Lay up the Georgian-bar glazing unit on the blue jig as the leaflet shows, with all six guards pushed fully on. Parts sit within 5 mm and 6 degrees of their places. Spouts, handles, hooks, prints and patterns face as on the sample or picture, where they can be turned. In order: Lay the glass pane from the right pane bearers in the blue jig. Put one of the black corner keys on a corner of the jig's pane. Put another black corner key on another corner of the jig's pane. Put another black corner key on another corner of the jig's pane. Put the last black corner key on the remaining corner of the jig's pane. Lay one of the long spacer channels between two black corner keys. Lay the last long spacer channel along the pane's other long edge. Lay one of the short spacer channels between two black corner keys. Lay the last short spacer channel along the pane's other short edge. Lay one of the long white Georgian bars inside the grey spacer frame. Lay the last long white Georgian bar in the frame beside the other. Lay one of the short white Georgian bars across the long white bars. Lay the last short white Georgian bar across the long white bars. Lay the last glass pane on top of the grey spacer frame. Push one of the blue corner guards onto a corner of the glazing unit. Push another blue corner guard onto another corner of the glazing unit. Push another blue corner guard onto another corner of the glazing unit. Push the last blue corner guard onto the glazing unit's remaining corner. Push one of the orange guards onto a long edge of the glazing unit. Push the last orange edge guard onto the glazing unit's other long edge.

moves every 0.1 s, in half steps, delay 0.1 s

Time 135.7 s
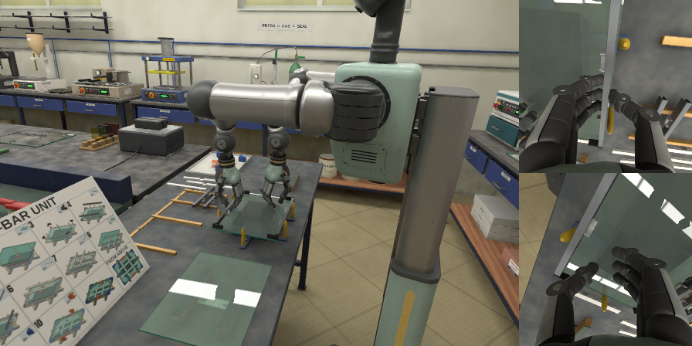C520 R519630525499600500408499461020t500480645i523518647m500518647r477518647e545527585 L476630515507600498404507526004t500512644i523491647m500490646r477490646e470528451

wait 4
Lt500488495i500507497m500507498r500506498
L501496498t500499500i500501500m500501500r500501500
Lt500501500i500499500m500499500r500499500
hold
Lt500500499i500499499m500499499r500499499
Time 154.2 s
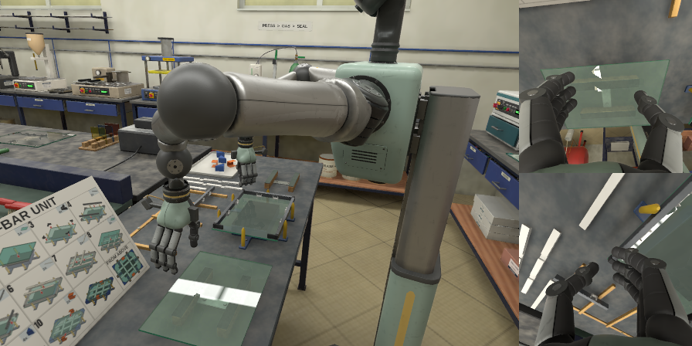C520 R485622554497600505533505406019t500481644i523518647m500518646r477518647e545523585 L457615417500600500541500591090t500554645i523447647m500447647r477447647e483515355

R455506519495588507500e477506481 Le497500505
R455506522497590505500e472502478
R453504521498590506500e473516476
R455510519495590507500e473524479
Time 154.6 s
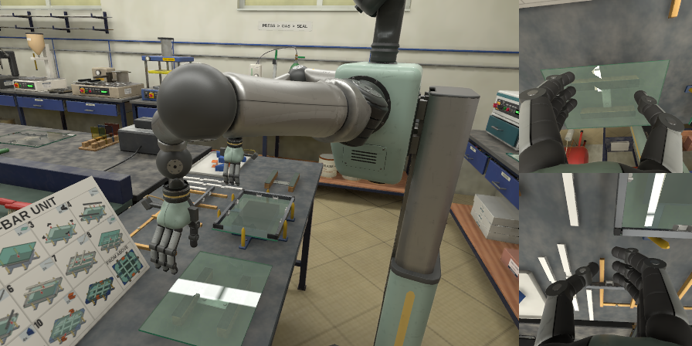C520 R476623558496600504475503403019t500481644i523518647m500518646r477518647e541525582 L456615417500600500541500591090t500554645i523447647m500447647r477447647e483515355

R453510518495590507500e472512470
R455510519495590507500e467514470
R455510519495590504500
R455512519494588505500
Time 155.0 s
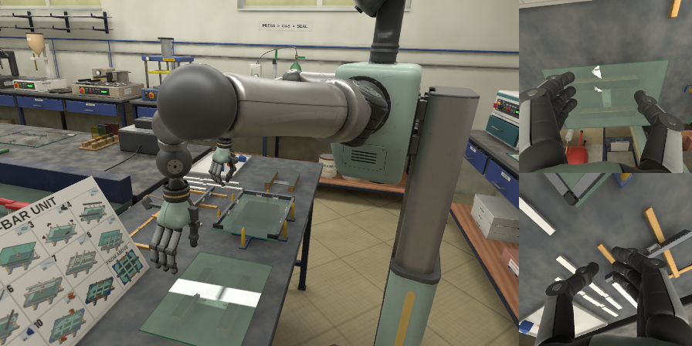C520 R464626562495600503415497447019t500481644i523518647m500518646r477518647e534530575 L456615417500600500541500591090t500554645i523447647m500447647r477447647e483515355

R456514518495586504500
R458516517495582504500
R466516513497566505500
R478516511498550503500
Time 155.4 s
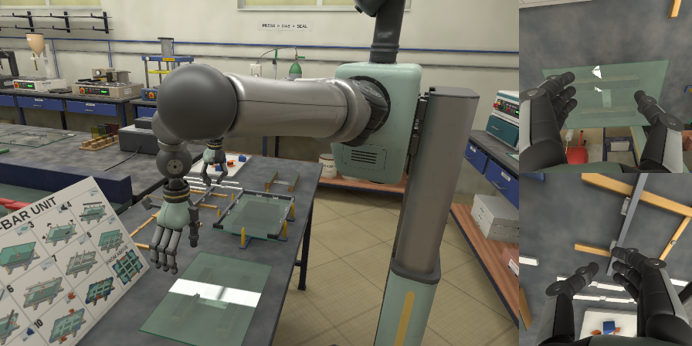C520 R454629565494600501400494501019t500481644i523518647m500518646r477518647e529535568 L456615417500600500541500591090t500554645i523447647m500447647r477447647e483515355

R490512508499530502500
R497506505500514503500
R502502501
R504500501500500500500
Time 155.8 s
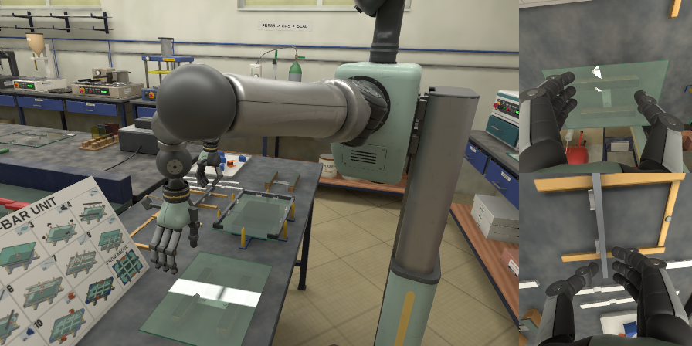C520 R450632567493600502404493527019t500481644i523518647m500518646r477518647e526539562 L456615417500600500541500591090t500554645i523447647m500447647r477447647e483515355

hold
hold
hold
hold
